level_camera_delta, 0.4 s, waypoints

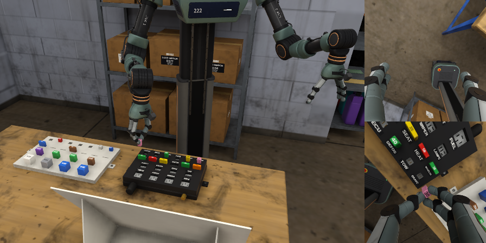R -154 594 937, -8 99 -8, -70 -11 -71, 0, tips 0 -9 145, 12 12 148, -12 2 144. L 577 474 1058, 0 100 0, -97 0 -24, 126, tips 0 75 145, 12 -74 147, -12 -74 147. Base. Camera 678, 1 48 87, 100 -1 0

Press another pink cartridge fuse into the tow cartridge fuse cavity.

R561520482500500500500t500506497i500489495m500500500 L501500500500500500500 B500500500
